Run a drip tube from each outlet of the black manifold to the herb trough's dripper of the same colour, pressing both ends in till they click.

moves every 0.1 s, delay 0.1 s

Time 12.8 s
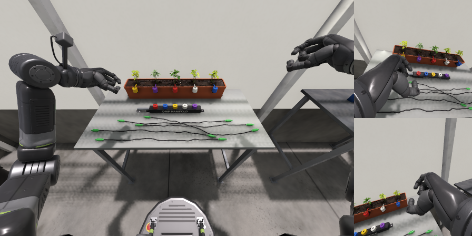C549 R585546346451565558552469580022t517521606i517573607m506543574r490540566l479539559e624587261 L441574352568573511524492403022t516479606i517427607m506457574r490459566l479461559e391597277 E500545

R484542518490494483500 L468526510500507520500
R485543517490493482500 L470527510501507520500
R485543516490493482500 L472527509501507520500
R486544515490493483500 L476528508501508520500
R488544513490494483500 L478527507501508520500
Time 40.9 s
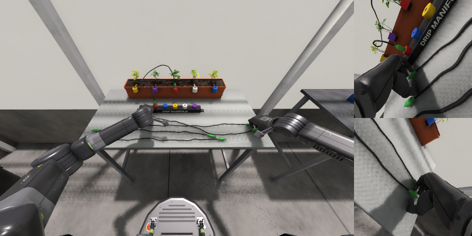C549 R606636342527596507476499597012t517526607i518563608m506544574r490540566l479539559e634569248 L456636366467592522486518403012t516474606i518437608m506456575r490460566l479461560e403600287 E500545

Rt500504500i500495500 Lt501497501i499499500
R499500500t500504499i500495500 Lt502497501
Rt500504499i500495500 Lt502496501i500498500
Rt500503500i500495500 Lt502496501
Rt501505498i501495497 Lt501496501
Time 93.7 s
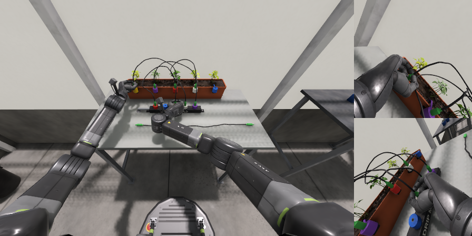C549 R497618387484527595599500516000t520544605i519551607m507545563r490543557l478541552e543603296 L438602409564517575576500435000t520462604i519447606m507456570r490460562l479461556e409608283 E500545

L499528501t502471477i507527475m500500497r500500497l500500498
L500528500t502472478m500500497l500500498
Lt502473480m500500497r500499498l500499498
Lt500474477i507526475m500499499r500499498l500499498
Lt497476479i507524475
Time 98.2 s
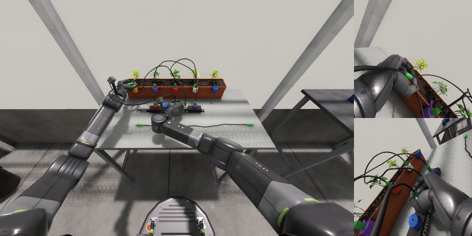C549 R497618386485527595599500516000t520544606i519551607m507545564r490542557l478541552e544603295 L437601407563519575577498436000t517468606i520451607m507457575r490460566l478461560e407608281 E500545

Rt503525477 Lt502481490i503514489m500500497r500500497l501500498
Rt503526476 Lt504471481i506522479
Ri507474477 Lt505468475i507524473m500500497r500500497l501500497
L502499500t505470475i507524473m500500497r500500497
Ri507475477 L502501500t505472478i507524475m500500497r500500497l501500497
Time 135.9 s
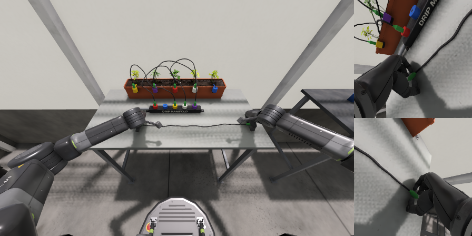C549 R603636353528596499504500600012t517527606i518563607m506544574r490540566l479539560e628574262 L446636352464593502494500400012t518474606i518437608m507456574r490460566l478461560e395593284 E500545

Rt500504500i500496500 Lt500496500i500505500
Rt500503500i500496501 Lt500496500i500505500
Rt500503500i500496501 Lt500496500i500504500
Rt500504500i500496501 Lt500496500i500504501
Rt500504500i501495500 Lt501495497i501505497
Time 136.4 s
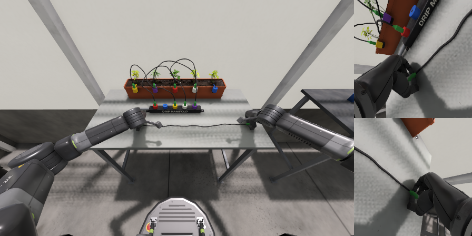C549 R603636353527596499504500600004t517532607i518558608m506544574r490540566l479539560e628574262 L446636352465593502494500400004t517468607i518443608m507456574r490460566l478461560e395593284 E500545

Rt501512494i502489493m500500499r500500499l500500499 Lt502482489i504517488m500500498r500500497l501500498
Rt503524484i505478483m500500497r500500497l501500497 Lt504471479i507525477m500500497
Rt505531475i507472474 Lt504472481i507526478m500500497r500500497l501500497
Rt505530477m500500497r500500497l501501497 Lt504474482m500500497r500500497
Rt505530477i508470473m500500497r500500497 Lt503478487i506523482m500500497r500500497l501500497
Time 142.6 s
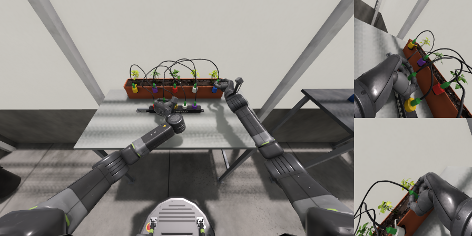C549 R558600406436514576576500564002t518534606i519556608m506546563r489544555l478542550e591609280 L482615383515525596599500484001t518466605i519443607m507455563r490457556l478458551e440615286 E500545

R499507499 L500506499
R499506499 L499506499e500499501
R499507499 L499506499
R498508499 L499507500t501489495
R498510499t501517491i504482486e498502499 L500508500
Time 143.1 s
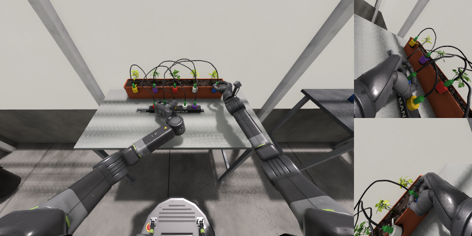C549 R558603407436513576576500564002t519534606i519556608m506546563r489544555l478542550e589611280 L482619384515523596599500484001t519466605i519443607m507455563r490457556l478458551e440615286 E500545

R498511499t502520489i505479483 L500509500499500500500t501485493i503518485
R499511500t502523486i506477480 L500509500t502482491i504521483
R499510500t503526483i507475476 Lt502479488i505523480
Rt503529480i507473473 Lt503476485i506525477
Rt503530478i508471470 Lt503473483i507527474
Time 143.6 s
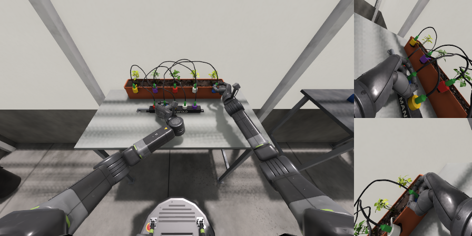C549 R558605408436513576576499564001t519535605i519557608m506546563r489544555l478542550e589611281 L482620385515523596599500484001t519465605i519443607m507455563r490457556l478458551e441615287 E500545

Rt503530479 Lt503472482i507528472
hold
R500506500t501515491i504480487 L500505499t501486492i504518488
R500502500t500499500i500498500 L498502500t500501500i500502500
R500500500t500498500i500499500 L498500500t500502500i500501500
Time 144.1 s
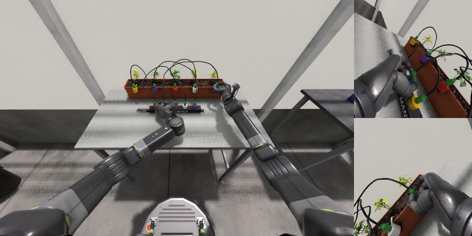C549 R558605407436513576576499564001t520537605i519558607m506546563r489544555l478542550e589611281 L482620385515523596599500484001t519465605i519443607m507455563r490457556l478458551e440615287 E500545

R499499500t500498500i500501500 Lt500502500i500499500
R499495500t499498500i500502500 L499496500t499502500i500499499
R498491500i500502500 L499492500t499502500i500498499
R498487500t499498500i499502500 L500488500t499502500
R498487500t500499499 L500488500i500499500
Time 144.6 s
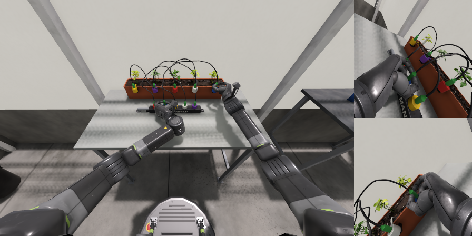C549 R558603407436514576577500564006t519532606i518561608m506546563r489544555l478542550e589610280 L482618384515524596599500484006t519469605i519440607m507455563r490457556l478458551e440615286 E500545

R499490500 L500491499i500498501m500501502r500501502l500501501
Rt499500500i500501500m500499505r500498504l500498503 Lt499499501m500501506r500502504l500502504
Rt499500501m500498507r501496505l501497504 L499498499t499499501i499498501r500503505l501503504
Rm500498507r500499504l500499504 Lt499500501m499500506r500501506l501501505
Rt499499501m500500506r500500503l501499502 Lm499500506
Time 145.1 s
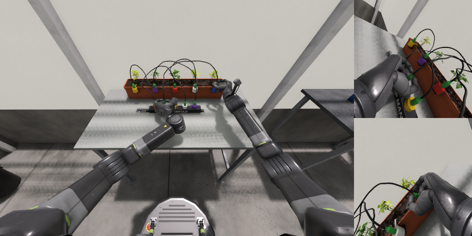C549 R558601407436514576577500564006t518532606i518563608m506543569r490541560l478540554e590609281 L482616384515524596599499484007t518469606i518437608m507456569r490460561l478461555e440614286 E500545

Rm500499503r500500502l501499505 Lr500500504l500500503
Rm500500502r500500502
Rm500500502r500500502 Lm500500502r500500502l500500502
R498499499r500500502 Lr500500501l501500501
Rr500500502l500500501 Ll501500501
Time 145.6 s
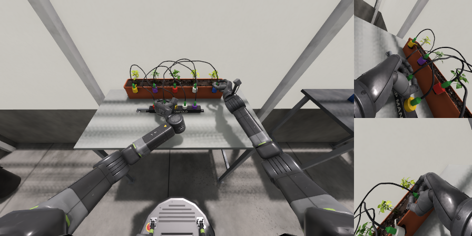C549 R558601407436514576577500564007t518531606i518563608m506543573r490541563l479539559e590609281 L482616384515524596599499484008t518469606i518437608m506457574r490460565l478461559e440614286 E500545

Rr500500502
hold
hold
R500499499t500505500i501495500r500499501 L499499498t500495500i501505500
hold
Ri500495500 Li501505500
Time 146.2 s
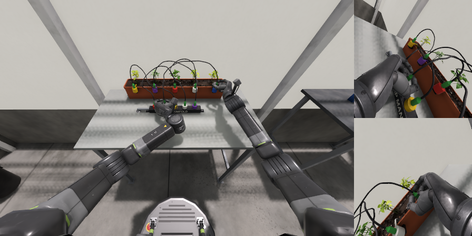C549 R558601407436514576577500564002t518534606i519559608m506543574r490540566l478539560e590609281 L482616384515524596599499484002t518466606i518440608m506457574r490460566l479461559e440614286 E500545

Rt500502500i500495500 L498499499i501505500
Ri500495500 Li500505500
Rt500497500i501495500 Lt500499500i500505500
Rt500501498i501497498 Lt500502499i500501499
Rt500507497i501493496m500500497r500501498l501501498 Lt500494497i501507496m500500498r500500499l500500499
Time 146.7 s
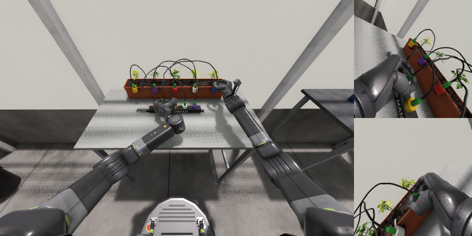C549 R558601407436514576577500564000t518534606i519554608m506543574r490540566l478539560e590609281 L482616384515524596599499484000t518465607i519445609m506457574r490460566l479461559e440614286 E500545

Rt500509496i501493495r500500497 Lt501488493i502512492m500500497r500500497l500500497
Rm500500497r500500497l501500497 Lt502485492i503514491m500500497
Rt501508496m500500497r500500497l501500497 Lm500500497r500500497l501499497
Rm500500497r500500497 L500499499t501486492i502514491m500500497r500500497
R500499499m500500497r500500497l500500498 Lm500500497l501499498
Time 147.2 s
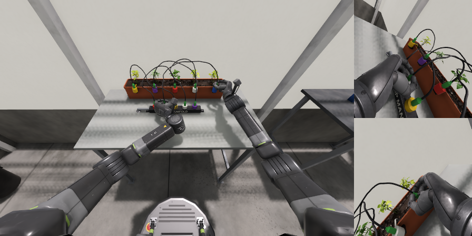C549 R558601407436514576577500564000t518537605i519553607m506543569r490540561l479539555e590609281 L482616384515524596599499484000t518463605i519447607m506457570r490460562l479460556e440614286 E500545

Ri501493497m500500497r500500497l500500498 Lt501485492m500500497r500500497l500500498
R500502499 L499502499i503515490m500500497l500500498
R500507500m500500497r500501497l500501498 L499506499m500500497r500499497l500500498
R500511500 L499509500m500500497l500499498
R500516501t500509496i502491495m500501498l500501498 L498513500
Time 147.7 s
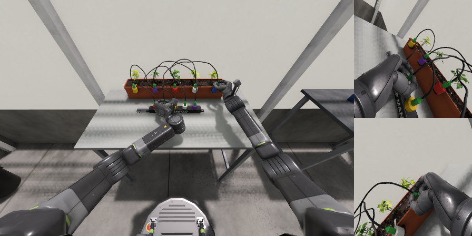C549 R558602408436512576576499565000t519537605i519553608m507544565r490541557l479540552e589609282 L482617385515523596599499484000t518463605i519447607m506457564r490459558l479459552e440615287 E500545

R501520501t500511495i502490494m500501498r500501499l500501499 L498516501t501484491m500499498r500499498l500499499e499502499
R501524502t500513494i503488493l500501499 L497519501e499502499
R501526503t500514493i503487492m500501499r499501499 L497521502
R501527504t499515492i503485490r499501499 L497521503m500499499r499499499
Rt499516491r500502499 L497521502
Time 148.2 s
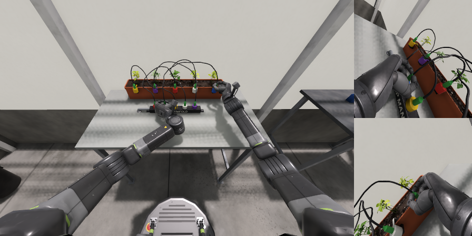C548 R558603410436511576576498565000t521537605i519552607m507545563r490542556l478541551e587610283 L482619387516522596599499484000t520463605i519448607m506455563r490458556l478458551e441615289 E500545

hold
Rr500501500
hold
hold
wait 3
R501511500t498513493i502489493m500500501r500499501 L498508500t499487494i502512493m500500501r500500501
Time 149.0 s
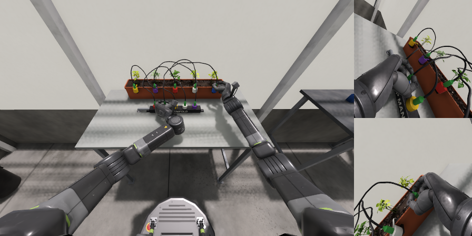C548 R558603410436512576576498565000t521537605i520552607m507545563r490543556l478542551e587610284 L482619387516522596599499484000t520463605i519448607m506455562r490457556l478458551e441614289 E500545

R500501499t497501498i500502498m500499505r500500503l501498502 L499501499t498498500i500499498m500501505r500500503l500500502
R500499499t496488502i498517501m500499506r500497506l501498506 L499499499t497513502i498484501m500502508r500502508l501503505
R500499498t496483501i497522501m500498508r500498505l500499505 L499499498t497517503i497479501m500500506r500501505l501502504
R503496493500500500500t496484501i497520501m500499507r500499503l500499503e509498495 L497496492t497518502i497480501m500499504l500501502
R506491485500500499500t498490500i498509500r500500502l500500502 L497490484500501500500t498509500i498491500m500500505r500500502l500500502
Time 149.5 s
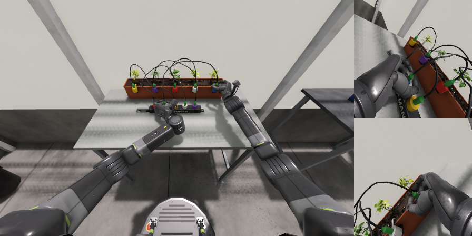C549 R558603407436514576577500564021t517522606i517573608m507543572r490541562l478539556e589609280 L482618383515524596599499484022t517479608i517428608m506456570r490459562l478461556e440615285 E500545

R512485473498501498500t499497500i499502500r500500502 L495481474498501501500t499502499
R514481463497502498500i500499500r500500502l500500502 L495471468497502501500r500500502e482502495
R513475454495503497500t500501500r500500502 L495460466495503501500i500501500r500500502l501500502e482498499
R508472447494503496500r500500502l501500502 L493453466494504502500e483494503
R502472443492504495500 L485452467492505503500e484497499
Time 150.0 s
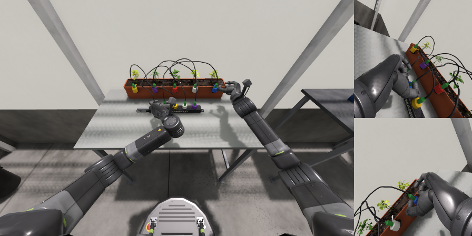C549 R564593387441523577579501561025t516519607i516574607m507543574r490541565l479539559e604607269 L479602368519532593598501480025t516481607i516425608m506456574r490459565l479461559e432615284 E500545

R498475441490505494500 L475457465490507504500r500501501l500500501e481500495
R494478440488506492500e524483486 L464464464488508504500
R490481440486507491500r500499500e518483494 L458470464487508504500
R487484440485507490500e509485504 L454475465486508504500
R486487441484508490500e501489513 L453480466486508504500
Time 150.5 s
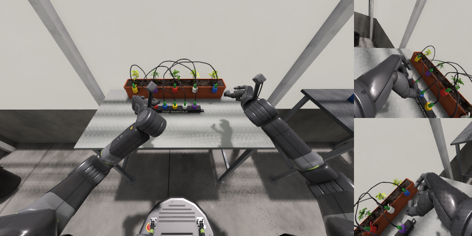C549 R562585362452543577585502552025t516519607i516574607m507543574r490540566l479539560e614600264 L464588353527549583595501468025t516481607i516425608m506456574r490460566l479461560e418613282 E500545

R487490447485507490500e494492520 L456484469488508504500
R488492455486507491500e489494524 L462487474490507504500e481501487
R490495466489505493500e487496523 L471490480492505503500e518522484
R492496476492504495500e488496519 L479493486494503502500e547534484
R496498487 L488498492496501501500e543526489
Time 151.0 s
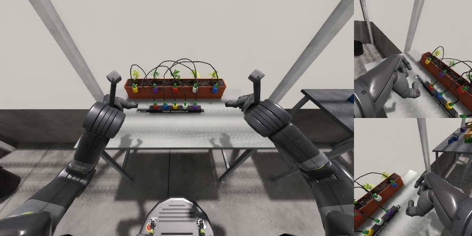C549 R558583342467563570590500543025t516519607i516574607m507543574r490540566l479539560e611597273 L448583341533563570591500458025t516481607i516425608m506456574r490460566l479461560e417618276 E500545

R498498495498501499500 Le522512495
L499500500
hold
hold
hold
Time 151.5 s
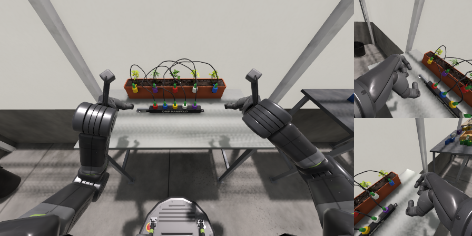C549 R557583341468564569591500542025t516519607i516574607m507543574r490540566l479539560e610597274 L447583341532564569591500458025t516481607i516425608m506456574r490460566l479461560e422621275 E500545

R500499500
R500500501
L500500500
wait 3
L507497511500503500500t500498500i500503500
L515495523499507501500t501492500i501505500
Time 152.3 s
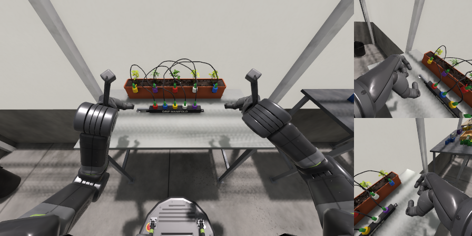C549 R558583341468564569591500542025t516519607i516574607m507543574r490540566l479539560e610597274 L447583341532564569591500458025t516481607i516426608m506456574r490460566l479461560e423620275 E500545

L525493537499511501500t502490500i501505500
L530493544498513502500t501493500i501505500
L533493548498514502500t500500499i500505500e511481526
L533493549498514502500t500502500i500504500e500474528
L533494549499514501500t500501500e500473527
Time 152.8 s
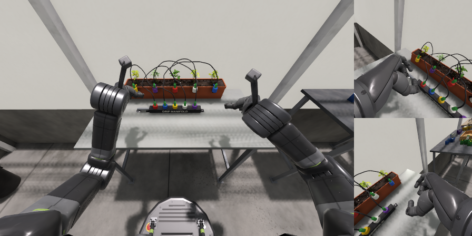C549 R558583341468564569591500542025t516519607i516574607m507543574r490540566l479539560e610597274 L462580362544568559580501440013t517473606i517434608m506456574r490460566l479461560e428612287 E500545

L533495549499514501500e499471526
L535497548498515501500t500496498i501505498m500500499r500500499l500500499e503471525
L534498548498515502500t500498500i500501500m500501500r500499500l501500500e501467524
L535504547498515502500t501495499i501504499m500500499r500500499l500500499e503468522
L534510547499514502500t500500501i500498501m500500501r500500501l500500501e502467520
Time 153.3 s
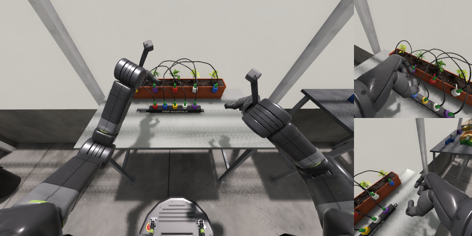C549 R558583341468564569591500542025t516519607i516574607m507543574r490540566l479539560e610597274 L479580385554571544563500422008t518470606i518437607m506457574r490460566l479461559e429598299 E500545

L531522540499511501500e507479514
L527532534499509501500
L524537526500507500500
L521534521500505500500
L516528516
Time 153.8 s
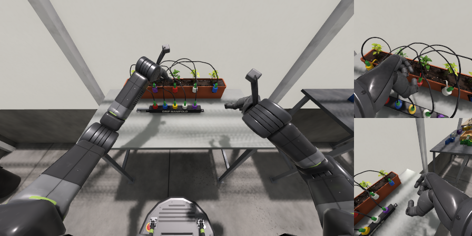C549 R558583341468564569591500542025t516519607i516574607m507543574r490540566l479539560e610597274 L492592399559573535552500414009t517470607i518436608m506457575r490460567l478461560e435592303 E500545

L513523513500501500500
L510518510
L507513507
L505509505
L503505503i499500500
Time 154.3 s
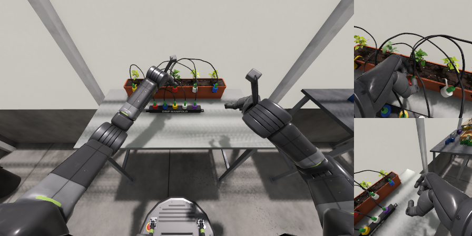C549 R557583341468564569591500542025t516519607i516574607m507543574r490540566l479539560e609597274 L498602405559573534550500413009t517471607i518436608m506457575r490460567l478461560e441592303 E500545

L501503501
L500500500
hold
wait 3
L499498498
hold
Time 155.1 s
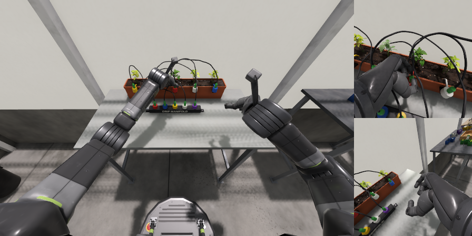C549 R557583341468564569591500542025t516519607i516574607m507543574r490540566l479539560e609597274 L499603406559573534550500414009t517471607i518436608m506457575r490460567l478461560e442592303 E500545

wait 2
Lt500497500i500503500
Lt500495500i501505500
Li501505500
Li501505500
L499499499i500505500
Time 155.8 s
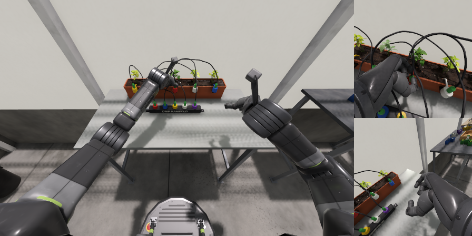C549 R557583341468564569591500542025t516519607i516574607m507543574r490540566l479539560e610597274 L498603405559573534550500414002t517466607i519441608m506457574r490460567l478461560e442592303 E500545

Lt500499500i500505500
Lt500498500i500505500
Lt500497500i500500499
L499500499t500497498i501504497m500500499r500500499l501500499
Lt501491494i502511493m500500497r500500497l501500497
Lt502485491i504516491
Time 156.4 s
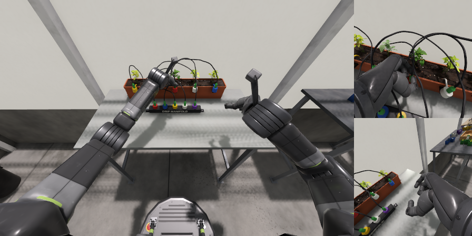C549 R557583341468564569591500542025t516519607i516574607m507543574r490540566l479539560e609597274 L498603406559573534550500413000t518464606i519445607m506457574r490460566l479461560e442592303 E500545

Lt502485491i503515491m500500497r500500497l501500497
Li503514491m500500497r500500497l501500497
Lt502485492m500500497r500500497
Lm500500497r500500497l500500498
Lm500500497r500500497l500500498
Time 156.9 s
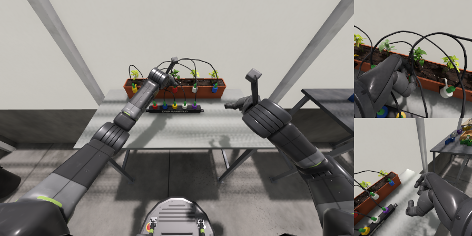C549 R557583341468564569591500542025t516519607i516574607m507543574r490540566l479539560e609597274 L499603406559573534550500413000t518462605i519448606m507457569r490460561l479461555e442592303 E500545

L497500498
L496503498i503514491m500500497r500499497l500499498
L494507497
L493511496
L491515496m500499498r500499499l500499499
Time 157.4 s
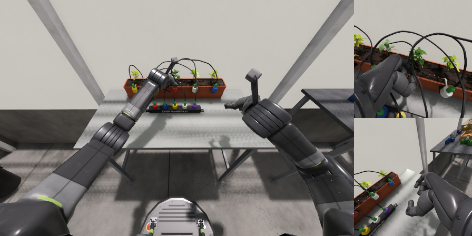C549 R557583341468564569591500542025t516519607i516574607m507543574r490540566l479539560e609597274 L498603405560572535550501413000t518462605i519448606m507457564r490459557l479460552e441593303 E500545

L490519496
L489521495
L489521495i503514492m500499499r499499499l500499499
hold
hold
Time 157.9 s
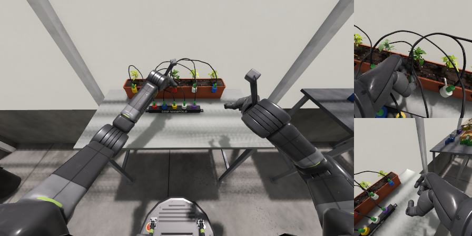C549 R557583341468564569591500542025t516519607i516574607m507543574r490540566l479539560e608597274 L498604406560571535549501413000t519461604i520448605m507455562r490458556l478458551e440594302 E500545

hold
hold
hold
hold
hold
R498498499
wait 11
L491515497
L495509498
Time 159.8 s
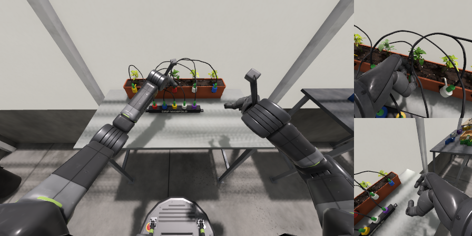C549 R557583341468564569591500542025t516519607i516574607m507543574r490540566l479539560e608597275 L498604406560572535549501413000t519461604i520448605m507455562r490458556l478458551e440593303 E500545

L498503499
L500499500
L500496500
L500495500r500499500
hold
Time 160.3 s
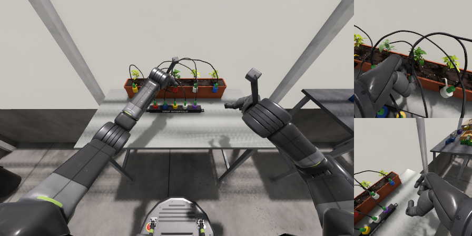C549 R557583341468564569591500542025t516519607i516574607m507543574r490540566l479539560e609597274 L499603406559573534550499413000t518462605i519448606m507455562r490458556l478458551e443592303 E500545

Lt501489494i502511494
Lt501488493i502512493
Lt502486492i503513492
Lt502484491i503515490
hold
hold
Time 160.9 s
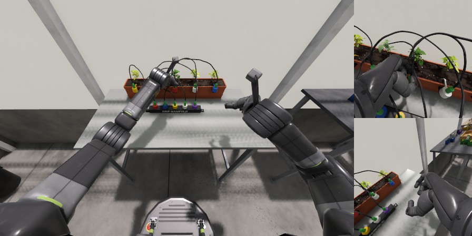C549 R558583341468564569591500542025t516519607i516574607m507543574r490540566l479539560e610597274 L500603406559573534550500414000t518461605i519448607m507455562r490457556l478458550e443592303 E500545

L498499498e496498501
L497501498t502488494i503512493
L496502498t501493497i501508497r500499499
L496503498t501493497i501507497
L497504498i501507496
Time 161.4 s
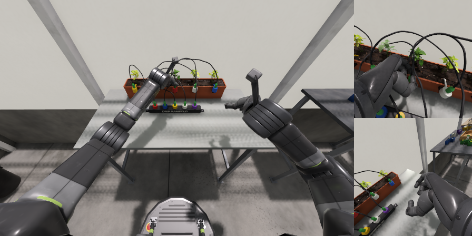C549 R558583341468564569591500542025t516519607i516574607m507543574r490540566l479539560e609597274 L499603406559573535550500413000t518462606i520449608m507455562r490457555l478458550e441592303 E500545

Lt501492496i501508495
Lt501490495i502510494
Lt501488494i502511493
Lt502487493i503512492
L498501499t501489494i502510493m500500501r500501501l500500501
L499498499t500498498i500500498m500501505r500501502l501502502
